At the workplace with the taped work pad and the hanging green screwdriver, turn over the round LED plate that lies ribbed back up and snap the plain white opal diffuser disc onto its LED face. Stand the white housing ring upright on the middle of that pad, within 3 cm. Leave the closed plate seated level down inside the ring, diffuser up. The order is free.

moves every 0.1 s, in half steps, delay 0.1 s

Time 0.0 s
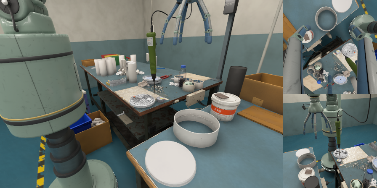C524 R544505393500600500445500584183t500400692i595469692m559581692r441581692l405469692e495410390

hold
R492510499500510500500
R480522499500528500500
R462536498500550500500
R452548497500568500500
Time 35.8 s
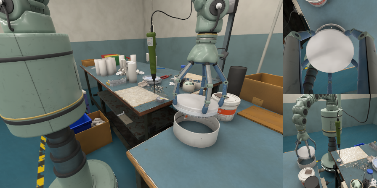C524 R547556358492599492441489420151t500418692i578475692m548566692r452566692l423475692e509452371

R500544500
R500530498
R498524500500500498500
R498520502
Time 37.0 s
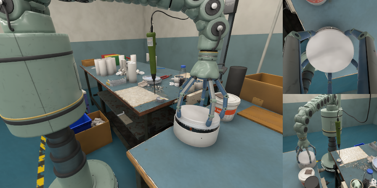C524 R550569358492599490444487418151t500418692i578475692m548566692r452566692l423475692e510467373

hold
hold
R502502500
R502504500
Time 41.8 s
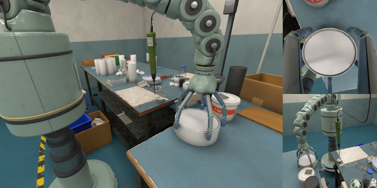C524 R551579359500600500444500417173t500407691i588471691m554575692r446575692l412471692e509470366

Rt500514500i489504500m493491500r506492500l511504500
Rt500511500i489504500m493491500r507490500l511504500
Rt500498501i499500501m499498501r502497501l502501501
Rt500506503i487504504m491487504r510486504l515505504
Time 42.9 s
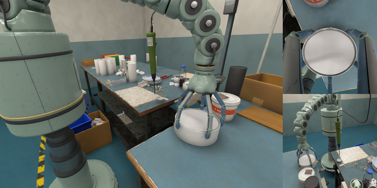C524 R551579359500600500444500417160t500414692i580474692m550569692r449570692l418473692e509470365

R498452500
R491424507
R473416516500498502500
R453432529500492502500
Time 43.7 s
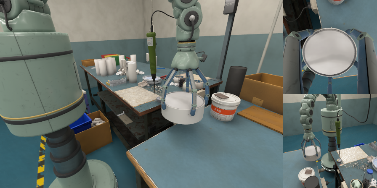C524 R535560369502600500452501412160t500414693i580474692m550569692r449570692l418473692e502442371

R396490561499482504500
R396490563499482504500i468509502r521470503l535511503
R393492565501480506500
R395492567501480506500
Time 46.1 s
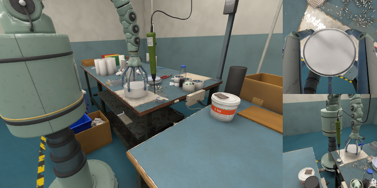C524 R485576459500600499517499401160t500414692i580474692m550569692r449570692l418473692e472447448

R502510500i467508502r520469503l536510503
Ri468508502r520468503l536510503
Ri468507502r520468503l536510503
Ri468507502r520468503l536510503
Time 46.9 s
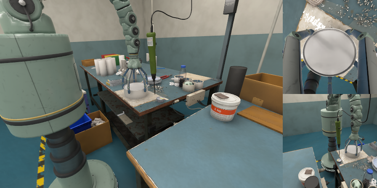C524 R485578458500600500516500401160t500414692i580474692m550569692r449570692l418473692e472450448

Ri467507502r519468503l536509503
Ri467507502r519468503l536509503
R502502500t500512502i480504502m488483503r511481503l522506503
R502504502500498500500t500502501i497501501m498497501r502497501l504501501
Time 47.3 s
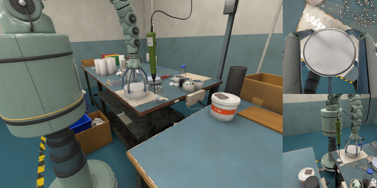C524 R485578458500600500516500401160t500414692i580474692m550569692r449570692l418473692e472449448

Rt500499500i501500500m500501500r500501500l499500500
R502504502500496500500t500499500i501500500m501501500r499501500l499500500
R500496500t500498500i502499500m501501500r499501500l499500500
R500476500t500497500i503499500m501502500r499501500l498499500
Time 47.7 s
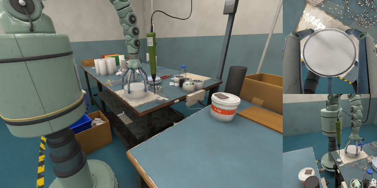C524 R486578459500600500518500402165t500413692i582473692m552571692r447573691l415472692e472450448

R500454500t500492499i507498500m504506500r496505500l493498500
R498436500t500489499i511497500m506509500r494508500l490497500
R495424495
R488416488
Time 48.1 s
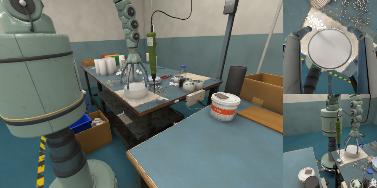C524 R485567458501600500519500402183t500402691i592470692m557579692r442580691l406470691e470442447

R475422478i501500500
R472428474
R475438476
R479456481
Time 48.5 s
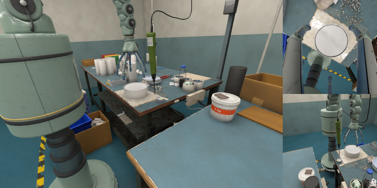C524 R481551454501600501519501402183t500400691i595469692m559581692r441581691l405469692e464425442

R487470490
hold
R498498498
hold
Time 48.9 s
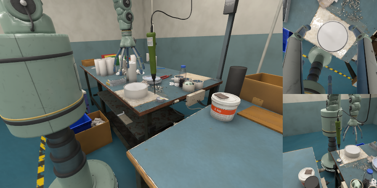C524 R478546452500600500519500402183t500400691i595469692m559581692r441581691l405469692e461419439

hold
hold
hold
hold
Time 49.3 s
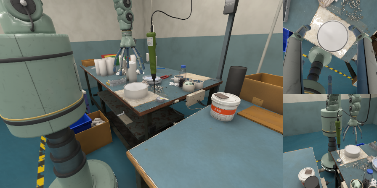C524 R478546452500600500519500402183t500400691i595469692m559581692r441581691l405469692e461419440

hold
hold
hold
hold
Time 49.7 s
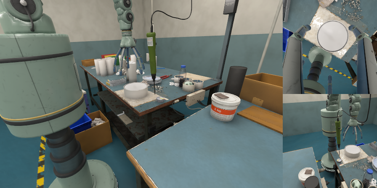C524 R478546452500600500519500402183t500400691i595469692m559581692r441581691l405469692e461419440

hold
hold
hold
hold
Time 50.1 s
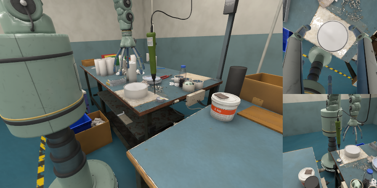C524 R478546452500600500519500402183t500400691i595469692m559581692r441581691l405469692e461419440

hold
hold
hold
hold
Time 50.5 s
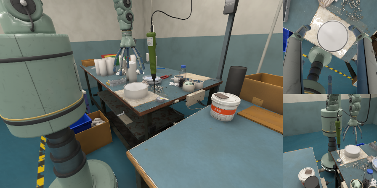C524 R478546452500600500519500402183t500400691i595469692m559581692r441581691l405469692e461419440

done
